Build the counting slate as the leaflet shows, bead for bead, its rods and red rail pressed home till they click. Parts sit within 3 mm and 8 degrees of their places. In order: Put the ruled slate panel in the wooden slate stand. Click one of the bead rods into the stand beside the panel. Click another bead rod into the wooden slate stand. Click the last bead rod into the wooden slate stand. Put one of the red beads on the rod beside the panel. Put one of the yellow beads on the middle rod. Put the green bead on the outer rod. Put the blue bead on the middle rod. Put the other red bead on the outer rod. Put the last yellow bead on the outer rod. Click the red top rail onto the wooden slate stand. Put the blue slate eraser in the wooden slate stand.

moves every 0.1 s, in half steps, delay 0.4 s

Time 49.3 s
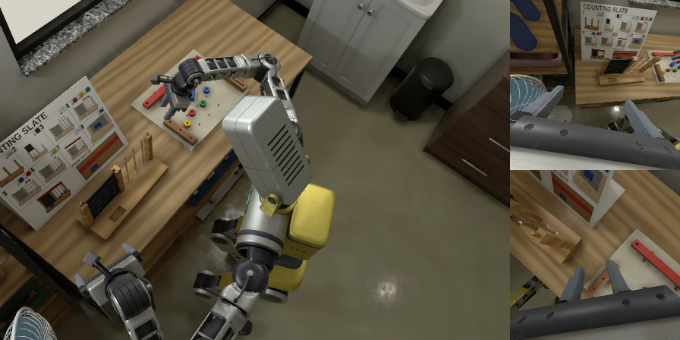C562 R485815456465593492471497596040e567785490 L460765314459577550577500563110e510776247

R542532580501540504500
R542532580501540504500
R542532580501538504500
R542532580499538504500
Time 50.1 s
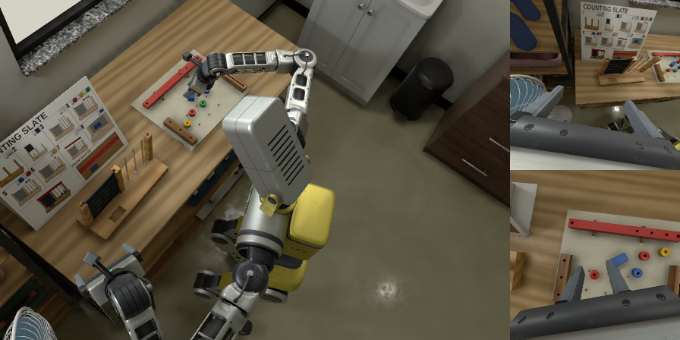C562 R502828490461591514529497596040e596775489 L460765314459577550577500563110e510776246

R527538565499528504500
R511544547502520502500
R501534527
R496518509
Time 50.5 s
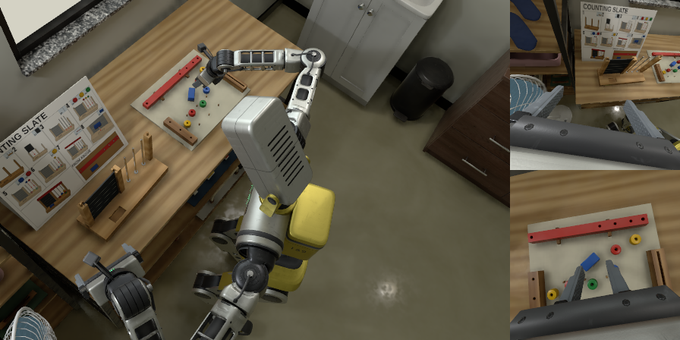C562 R511835507464590525555499584040e602771487 L460765314459577550577500563110e510776247

R498508502
hold
hold
hold
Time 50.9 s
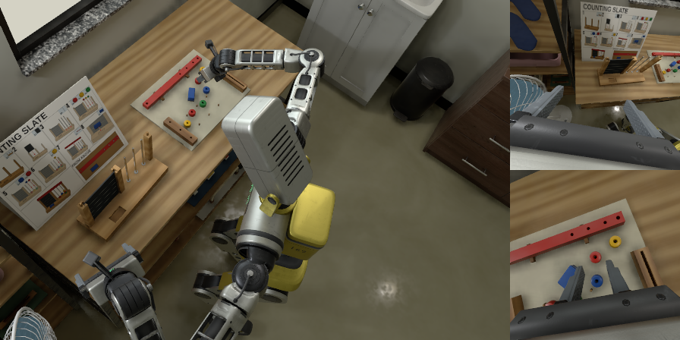C562 R515843518466589531567500574040e601772488 L460765314459577550577500563110e510776247

hold
R490522508
R483546515
R480554516
R483544515
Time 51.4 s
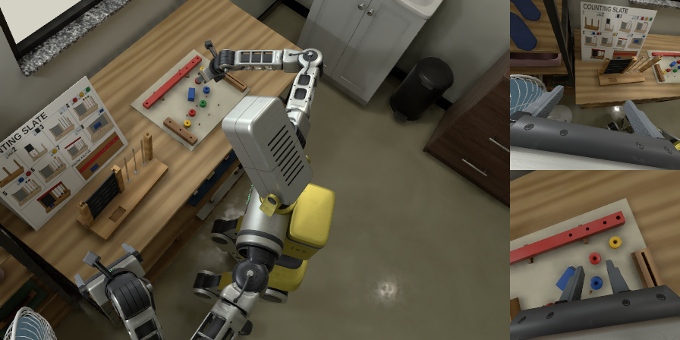C562 R515844518466589531567500574040e600772488 L460765314459577550577500563110e510776247

R490526510
hold
hold
R500498498500500500483
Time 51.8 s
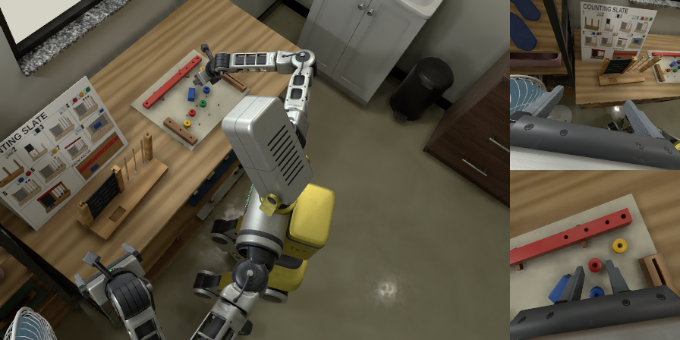C562 R511853521466589531567500574040e596776489 L460765314459577550577500563110e510776247

hold
hold
hold
hold
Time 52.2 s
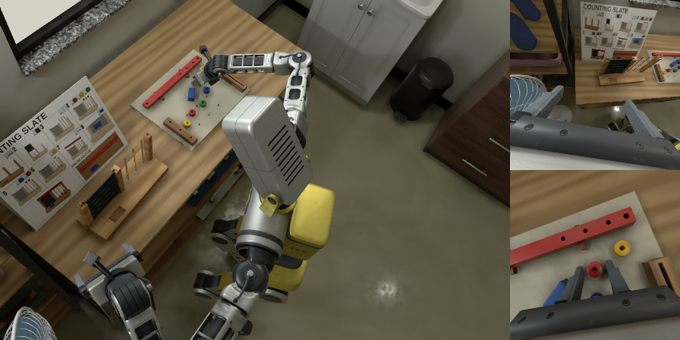C562 R511855522466589531567500574035e594778490 L460765314459577550577500563110e510776247

hold
R500484500
R498466498
R490444488500494500500
R481434472498488500500
R467438444498478500500
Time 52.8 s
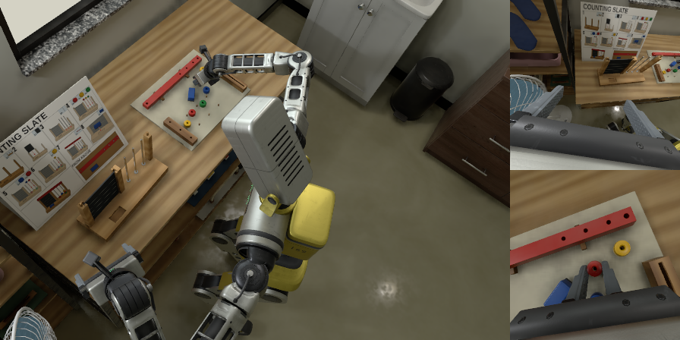C562 R511855522466589531567500574026e594778490 L460765314459577550577500563110e510776247

R455450423500468500500
R447456413500464500500
R447458413500462500500
R447456411500462500500
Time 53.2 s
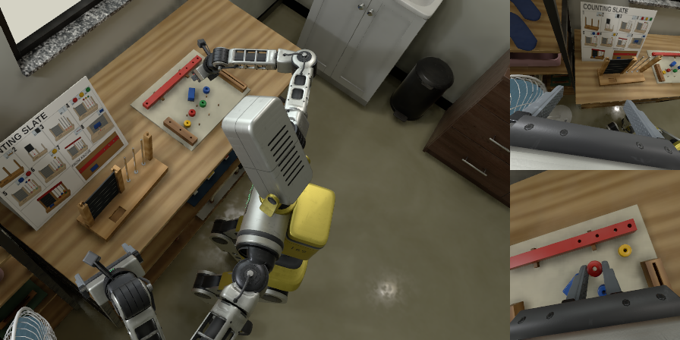C562 R508843518465589528563500578026e596776489 L460765314459577550577500563110e510776247

R447456411500464500500
R447458411500464500500
R449458412498462500500
R449456412498462500500
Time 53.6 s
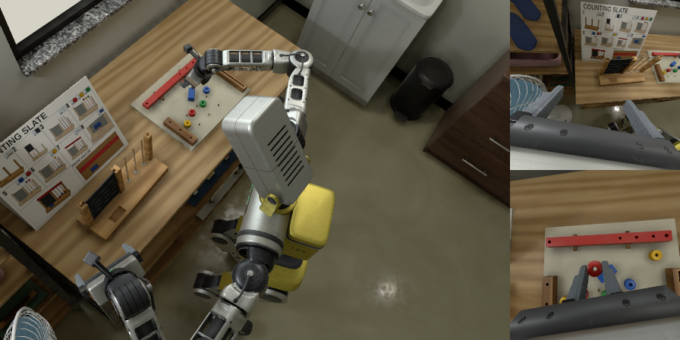C562 R497833500459589518540500592026e593777490 L460765314459577550577500563110e510776247

R449456412500464500500e431514498
R449458412500464500500e426510495
R449458412500464500500e426508493
R449458412500464500500
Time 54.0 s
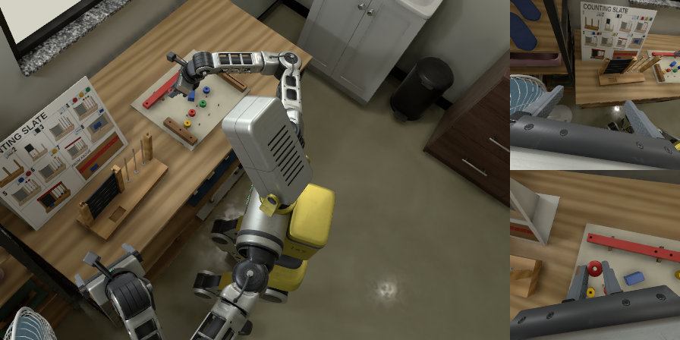C562 R486824481456589506513500599026e583782491 L460765314459577550577500563110e510776247

R449456412498462500500
R453458411498462502500
R455460411500464502500
R460466408500464500500
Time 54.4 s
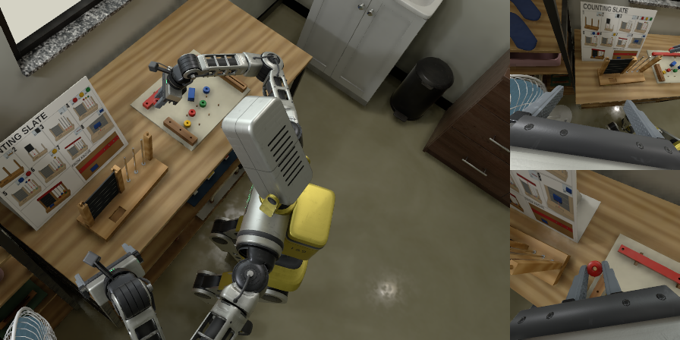C562 R475815462455589494487500599026e567785490 L460765314459577550577500563110e510776247

R465470403500464500500
R472476400500464502500
R477480397500464502500
R481484394500462500500
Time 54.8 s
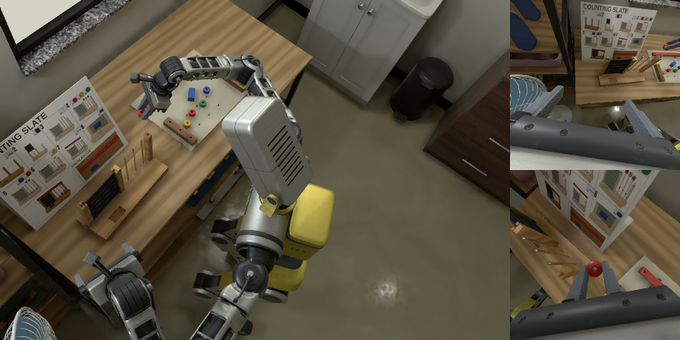C562 R465806443458589482460500592026e549785485 L460765314459577550577500563110e509777247

R485490397500464500500
R489504418498472500500
R493518445498482500500
R495522474
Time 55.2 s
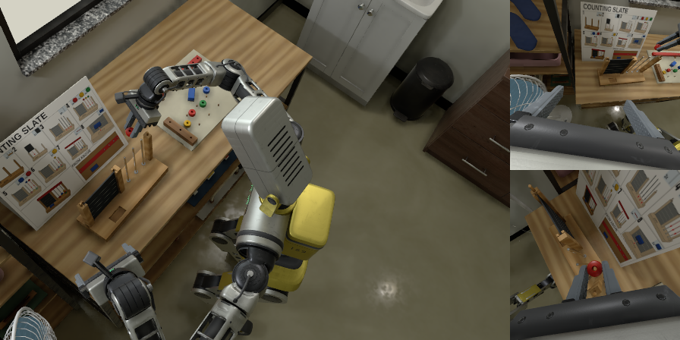C562 R460801421465589472437500578026e534783476 L460765314459577550577500563110e509777247

R498516491500498502500
R500508500
hold
hold
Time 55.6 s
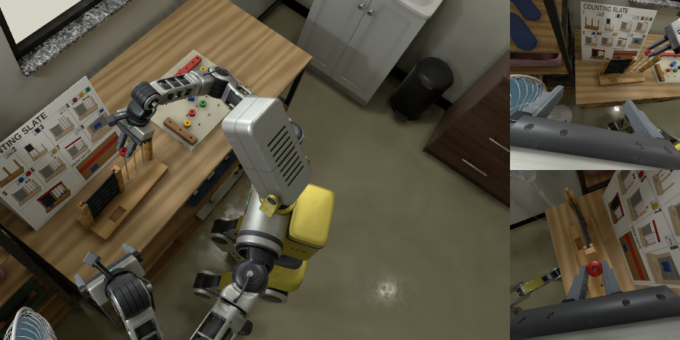C562 R458802406471589465424501565026e524783467 L460765314459577550577500563110e509777247

R500500500
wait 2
R502504500
R502508500500498498500
R502514500
R500518500
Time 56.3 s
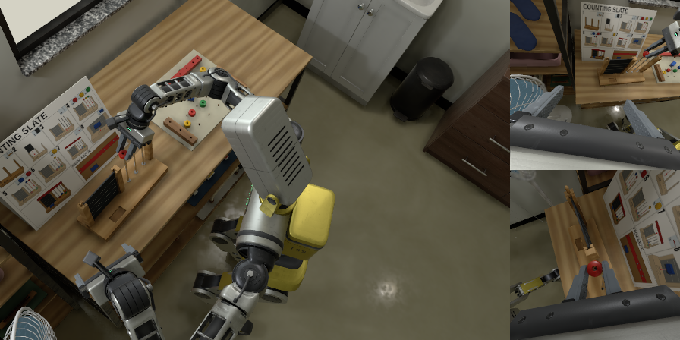C562 R457804405470589465424500565026e524784467 L460765314459577550577500563110e509777247

R500520500
R500516500
R500510502
hold
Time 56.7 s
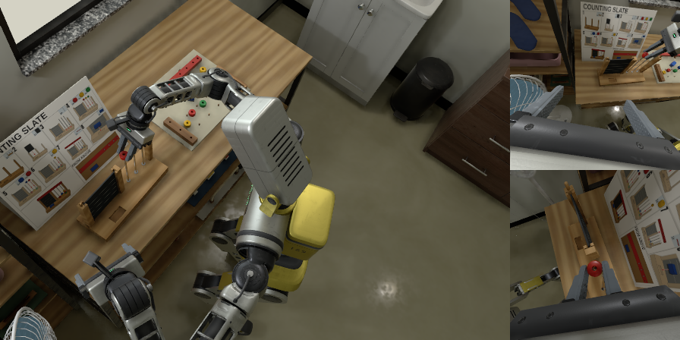C562 R458806405472589465423501564026e524785467 L460765314459577550577500563110e509777247

hold
hold
R500510500507500497500
R500522500512500492500
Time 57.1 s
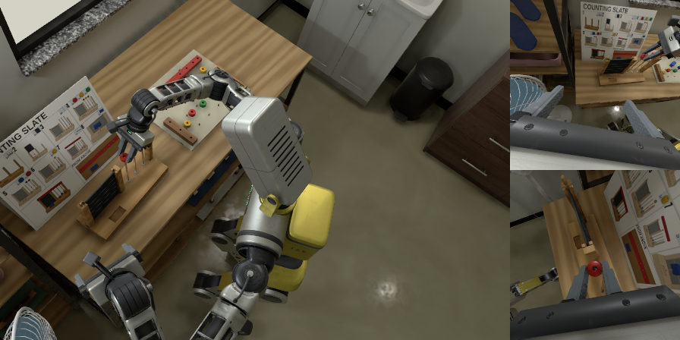C562 R458809405471589465423501564026e525787467 L460765314459577550577500563110e509777247

R500534500517500485500
R500542500520500482500
R500548500524500481500
R500550500524500481500
R500548500524500481500
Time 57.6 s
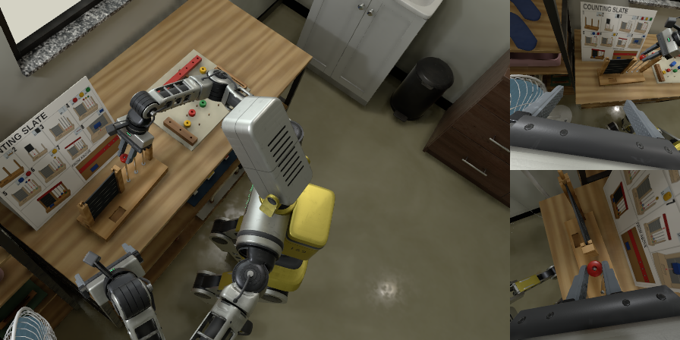C562 R458811405474591469423500564026e524786466 L460765314459577550577500563110e509777247

R500542500522500482500
R500532500517500487500
R500522500510500492500
hold
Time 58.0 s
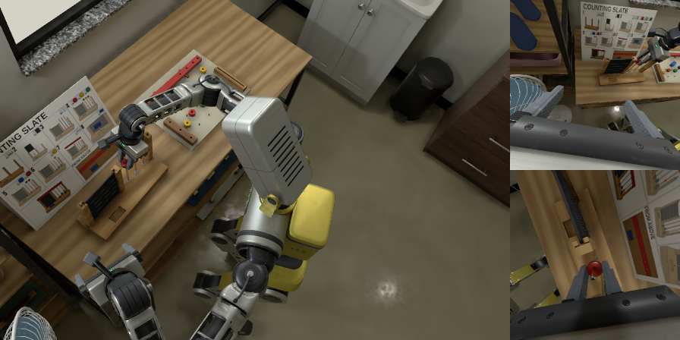C562 R458821405487598484423500564026e518785459 L460765314459577550577500563110e509777247

hold
R500500500500500500500
hold
R500500500500500500508
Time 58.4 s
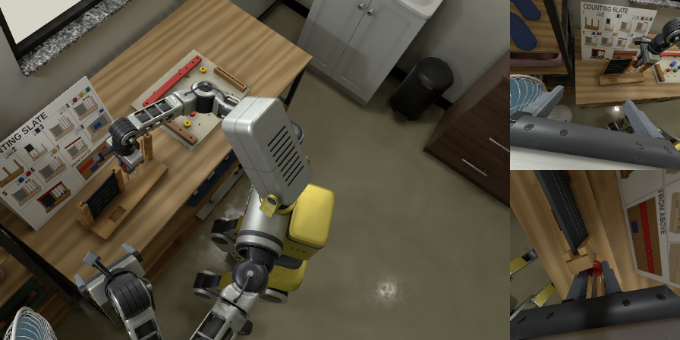C562 R458828406497600497423500564026e514785453 L460765314459577550577500563110e509777247

hold
hold
hold
hold
hold
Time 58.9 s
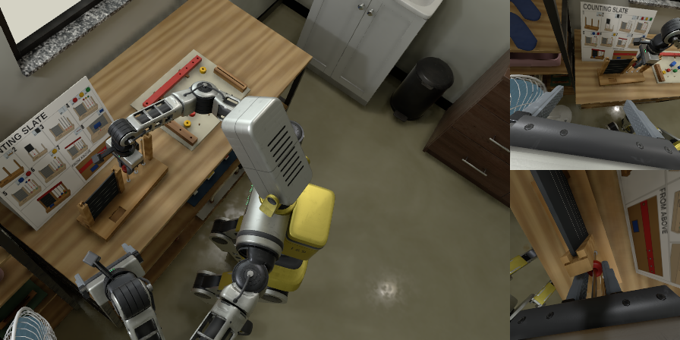C562 R458828406498600497423500564027e514785452 L460765314459577550577500563110e509777247

R500474500
R500444500
R500414498e493446494
R502400502500502500507e495426495
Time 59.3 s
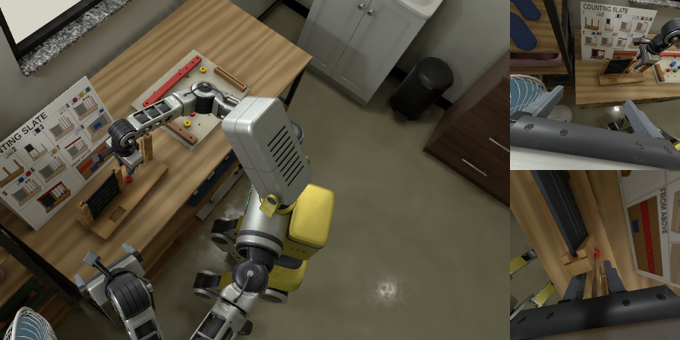C562 R458828406498600497423500564034e514785453 L460765314459577550577500563110e509777247

R514408519502510502500e514422519
R535430540501518504500e533434546
R554464562498526508500e556460575
R568492578498534510500e573488591
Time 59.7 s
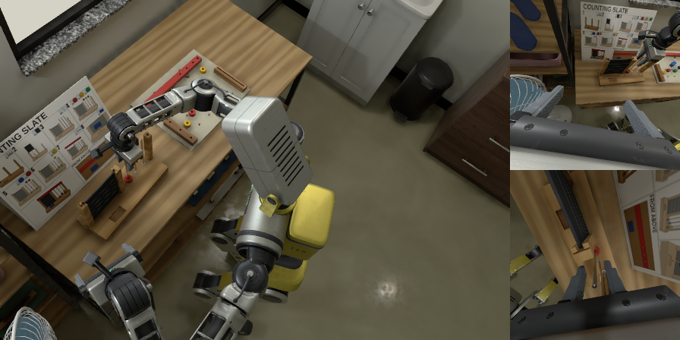C562 R458818405498600497423500564034e513779452 L460765314459577550577500563110e509776247

R572510587500538510500e583508591
R567512590499538512500e589514582
R563516591499538512500e595514573
R558522594500538510500e599516564
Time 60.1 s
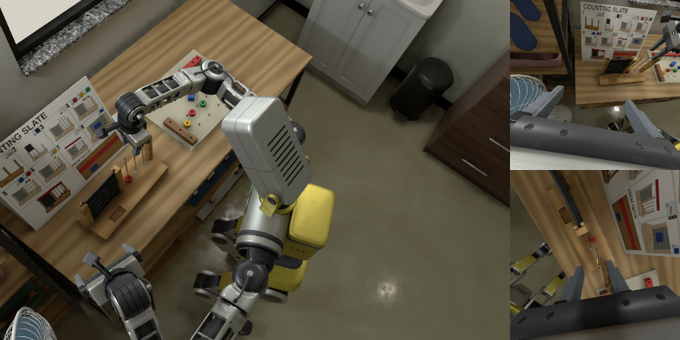C562 R464803413494600498431497573041e520766461 L460765314459577550577500563110e510776247

R551528597500538510500e596522551
R545532599500536510500e599524543
R542534601500536510500e597522533
R542536603500538510500e601526527
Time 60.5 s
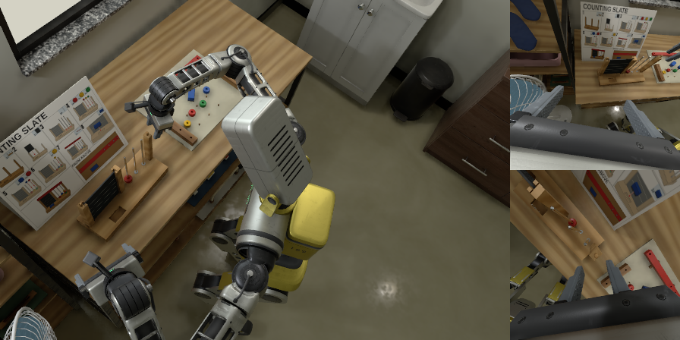C562 R479805432484599500455492589041e539768479 L460765314459577550577500563110e510776247

R542536603500538510500
R540536602501538513500
R540536600501538513500
R542536603500538510500
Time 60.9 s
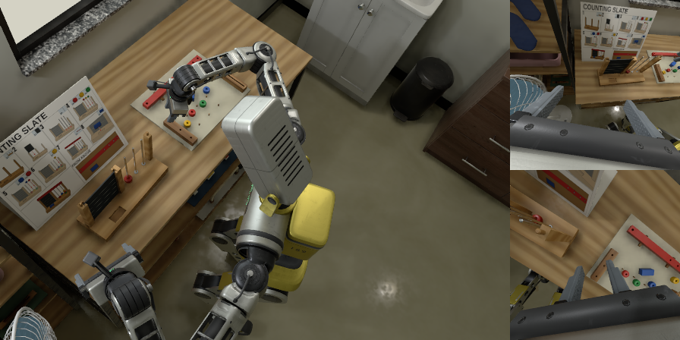C562 R489811453477597505481490598041e560773489 L460765314459577550577500563110e509776247

R542536603500538510500
R542536603499538512500
R542536603501536513500
R542536603501538513500
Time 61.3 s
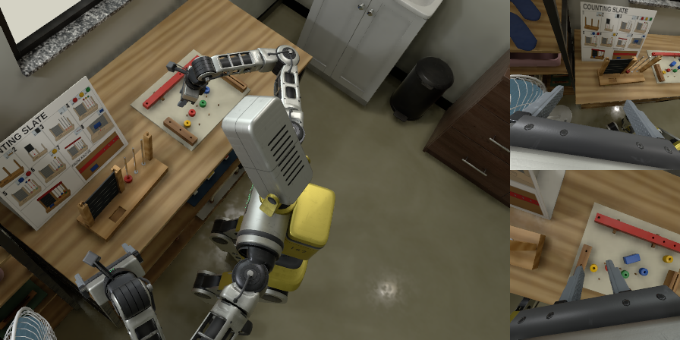C562 R498819475471595513510490599041e581776491 L460765314459577550577500563110e510776247

R542536603499538512500
R542536603500538510500
R542534603500536510500e524500495
R541536598500536510500e515504497
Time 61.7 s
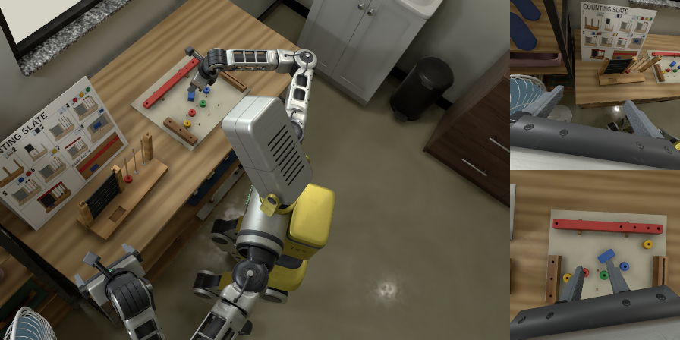C562 R506827497468592521538492592041e596776489 L460765314459577550577500563110e510776247

R526540581502528511500e500504500
R510544557501518506500e486504507
R500534531e483506505
R495520513
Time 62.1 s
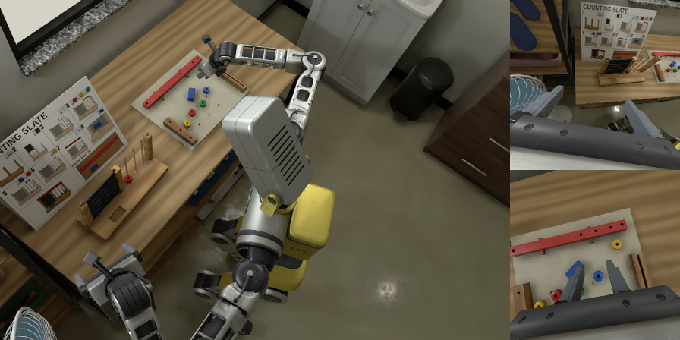C562 R515835518468590529562497579041e603775487 L460765314459577550577500563110e510776247

R498508502502500500500
hold
hold
hold
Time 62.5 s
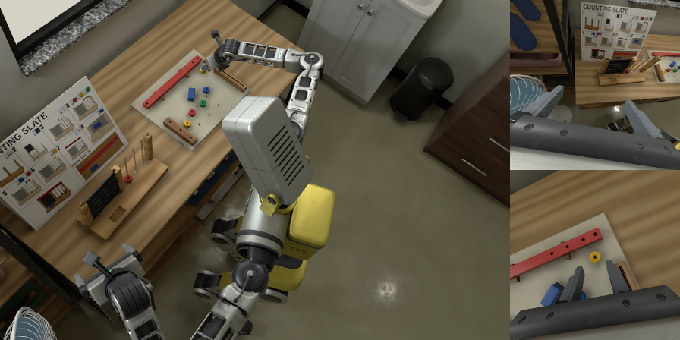C562 R519843532468588534573500569041e602776488 L460765314459577550577500563110e510776247

hold
R490524510
R482546519
R479554520
R484544517
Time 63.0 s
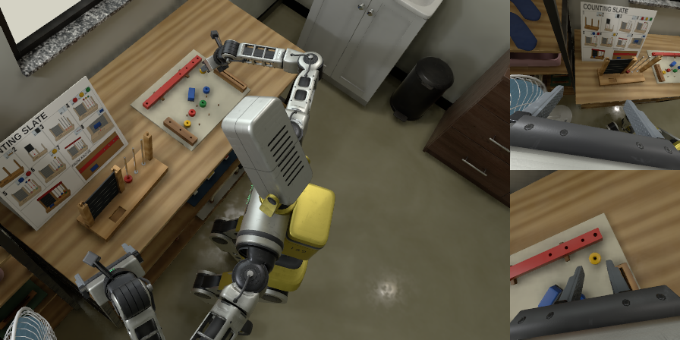C562 R518844532468588535573500569041e601776488 L460765314459577550577500563110e509776247

R492526509
hold
hold
R500498500500500500482
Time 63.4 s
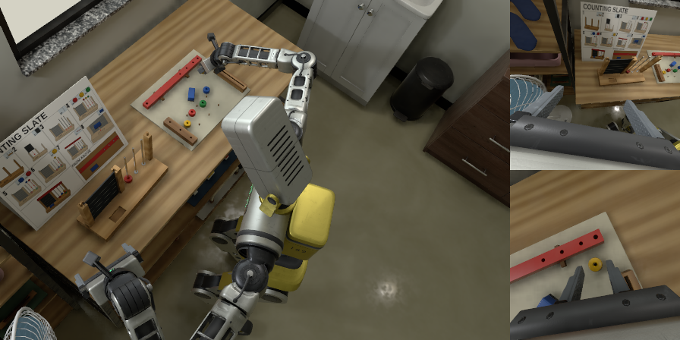C562 R515852535468588534573500569041e596778489 L460765314459577550577500563110e509776247

hold
hold
hold
hold
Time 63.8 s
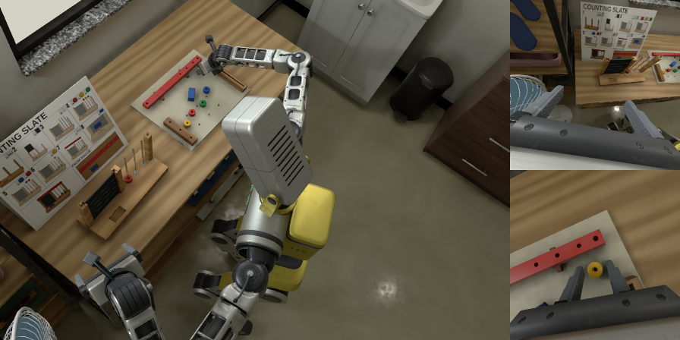C562 R514855536468588535573500569041e593779490 L460765314459577550577500563110e509776247

hold
R500486500
R498468498
R491444484498494500500
R480430467498486500500
R465436442500474500500
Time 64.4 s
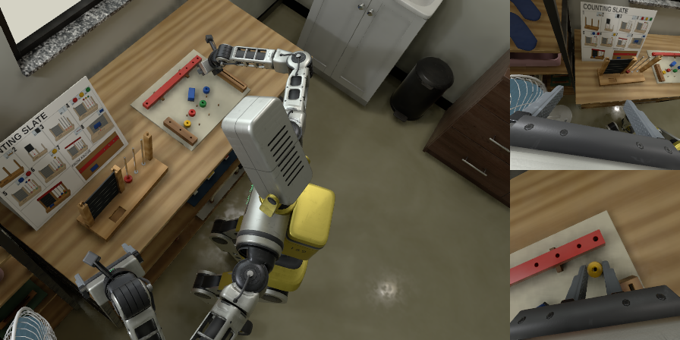C562 R514855536468588535573500569027e593779490 L460765314459577550577500563110e509776247

R454450419500466500500
R447456409500462500500
R448456407500462500500
R448458407500462500500
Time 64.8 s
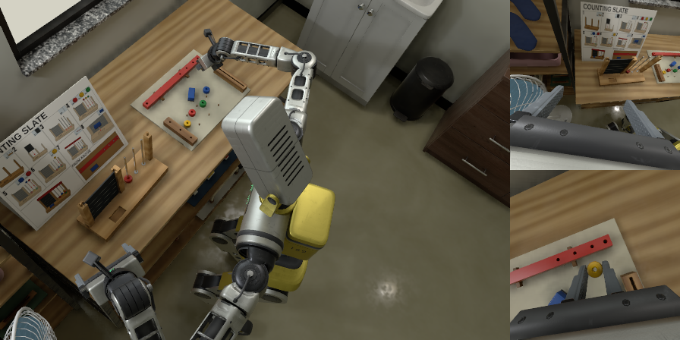C562 R511842531465588532568500573027e596777489 L460765314459577550577500563110e509776247

R448458407500460500500
R448458407498460500500
R450456408498462500500
R450458408500462500500e456498507
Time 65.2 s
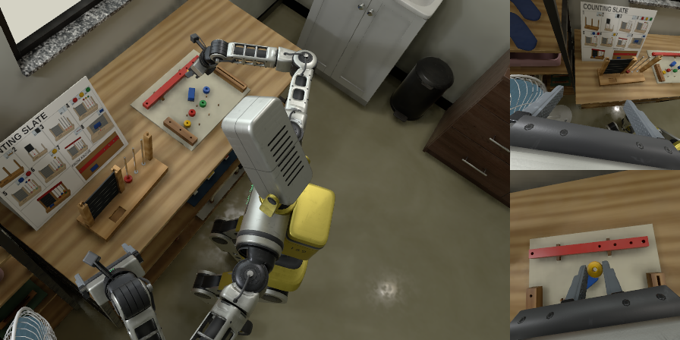C562 R501833512458588522545500589027e595777489 L460765314459577550577500563110e509776247

R450458408500462500500
R450456406500462502500
R450456406500462502500
R450456408500460500500
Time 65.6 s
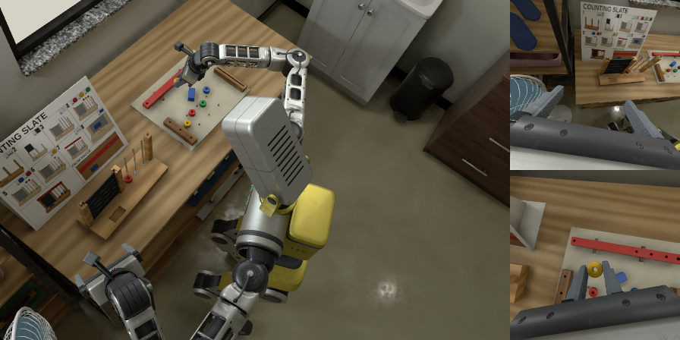C562 R490824493454588509518500598027e589777490 L460765314459577550577500563110e509776247

R452458408498460500500
R454458407498462500500
R457462405500462500500e430470485 Le498500500
R461464404500462500500
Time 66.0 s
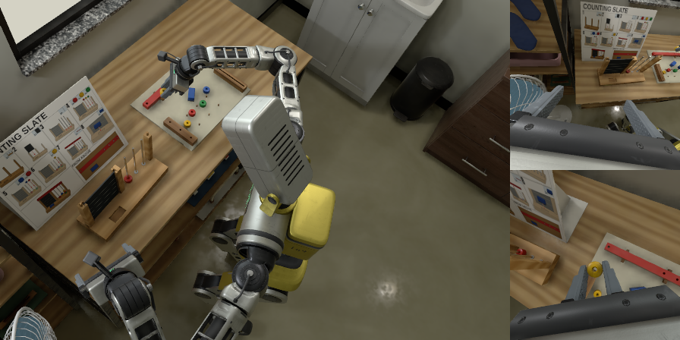C562 R480814472453588496490500599027e577777491 L460765314459577550577500563110e510776246

R466468401500462502500
R473476396500462502500
R477480393500462500500
R484484390500462500500
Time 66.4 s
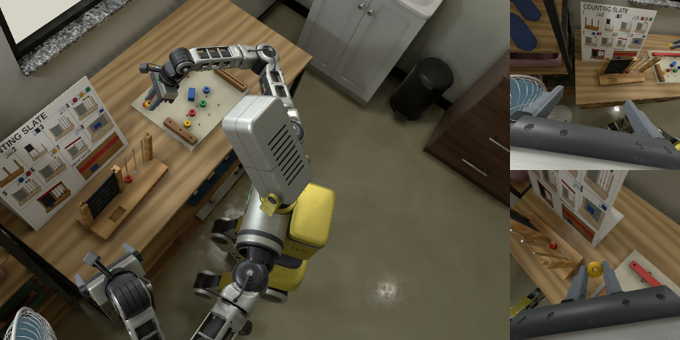C562 R470806452456588482462500592027e561775489 L460765314459577550577500563110e510776246

R488490393500464500500e436488462
R489504416498470500500
R492518443498480500500
R496520471498490502500
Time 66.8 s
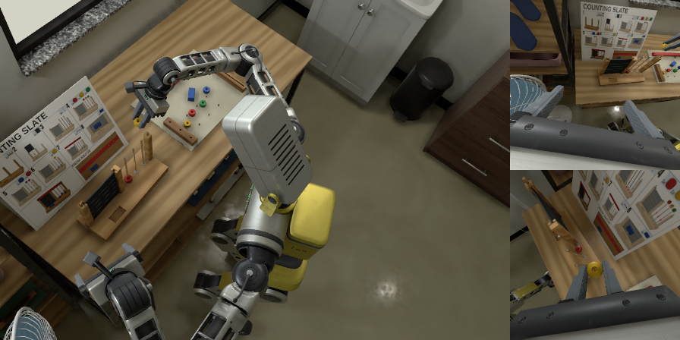C562 R464801430463588471437500578027e546772483 L460765314459577550577500563110e510776246

R500516490500496502500
hold
hold
hold
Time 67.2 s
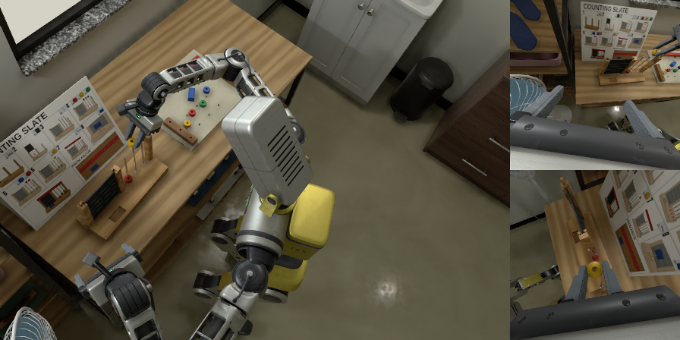C562 R462802414470588464424500565027e535771477 L460765314459577550577500563110e509777247

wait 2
R500504502
R502510502
R502516500
R500518500
R500518500
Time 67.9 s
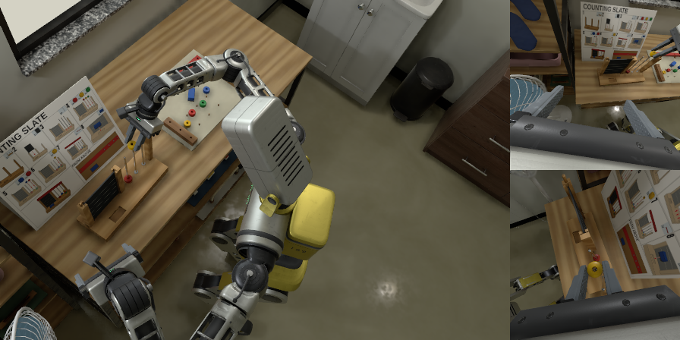C562 R463804414469588463423500564027e535772477 L460765314459577550577500563110e509777247

R500518500
R500516500
hold
hold
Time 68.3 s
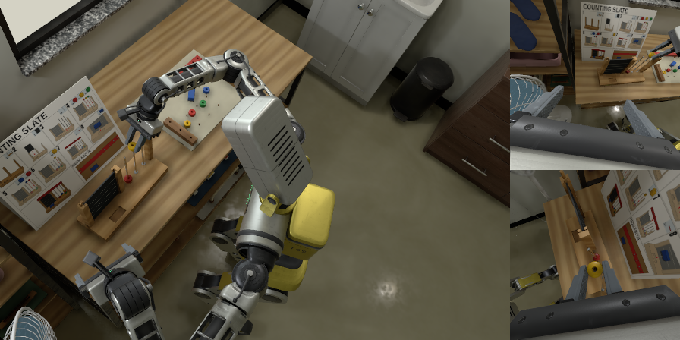C562 R463806414469588463423500564027e535773477 L460765314459577550577500563110e509777247

hold
R500508500507500495500
R500520500512502490500
R500534500517502485500
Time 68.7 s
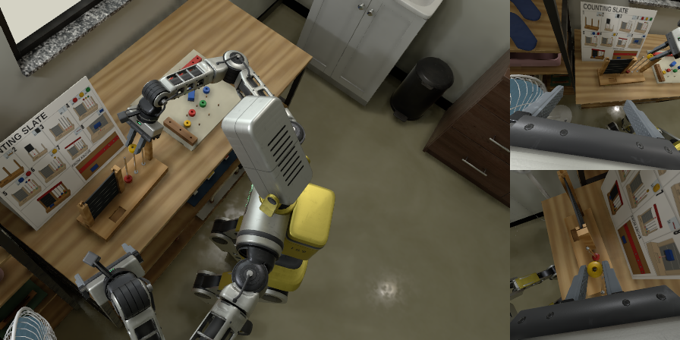C562 R463809414469588463423500564027e536774477 L460765314459577550577500563110e509777247

R500542502522500482500
R500548502525500479500
R500550502527500477500
R500548500525500479500
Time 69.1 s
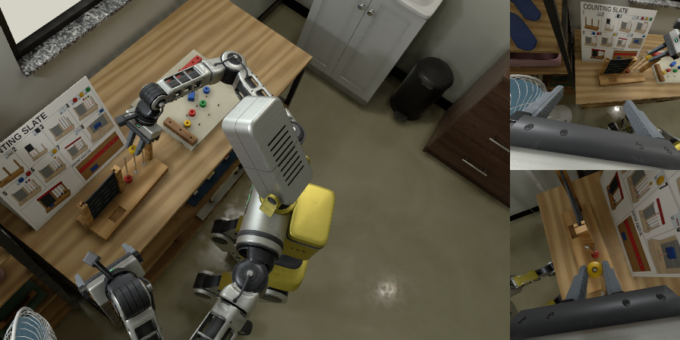C562 R463812414473591469424500565027e534774476 L460765314459577550577500563110e509777247

R500542500522500482500
R500532500517500487500
R500522502512500490500
R500512502
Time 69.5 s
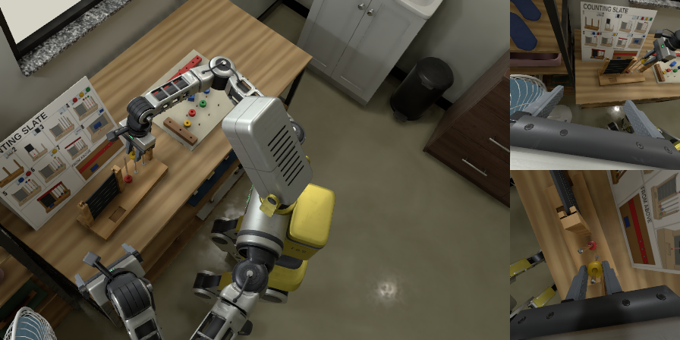C562 R463822414489598486423500564027e526773469 L460765314459577550577500563110e509777247

R500504500502500498500
hold
R500500500
R500500500500500500508
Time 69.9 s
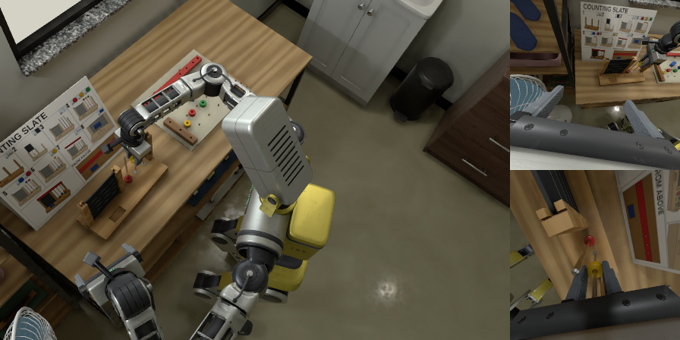C562 R463828414498600497423500564026e520774462 L460765314459577550577500563110e509777247

hold
hold
hold
hold
hold
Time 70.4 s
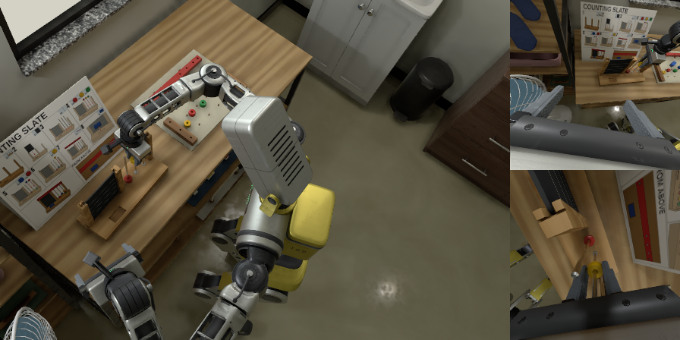C562 R463828414498600498423500564033e519774461 L460765314459577550577500563110e509777247

R500474500
R500444500
R500414500
R502400502500500500507
R513410517500506502500
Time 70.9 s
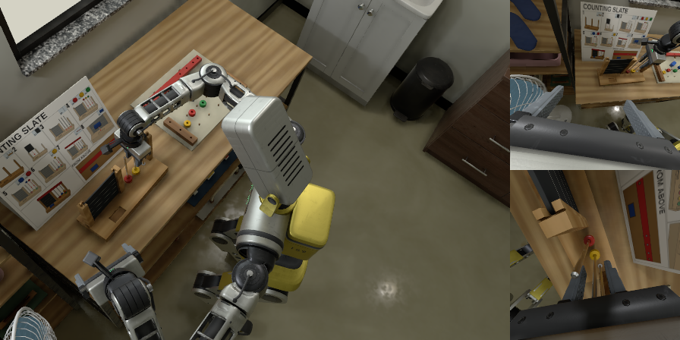C562 R463828414498600498423500564034e519774461 L460765314459577550577500563110e509777247

R528438534497512505500
R545478557496520507500e557488561
R557506571496524509500
R561522578496526511500
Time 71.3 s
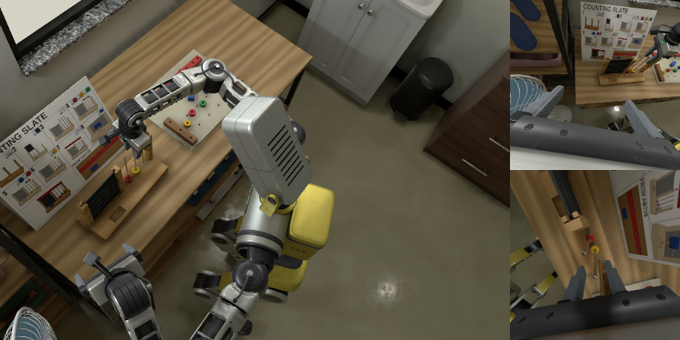C562 R463812414498600498423500564041e520766461 L460765314459577550577500563110e509777247

R561524580496526511500
R561524578496526511500
R561524578496526511500
R561526578496528511500
